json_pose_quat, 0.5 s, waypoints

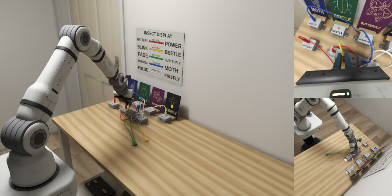R 709 239 902, 51 18 -84, 35 -94 1, 10. Base. Camera -136 -766 1465, 65 66 -37, 71 -71 -1
{"arm": {"position": [0.709, 0.239, 0.902], "rotation": [0.047, -0.945, -0.171, -0.276], "gripper": 0.010}, "base": [0.000, 0.000, 0.000]}

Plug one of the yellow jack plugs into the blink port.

{"arm": {"position": [0.710, 0.238, 0.892], "gripper": 0.000}}
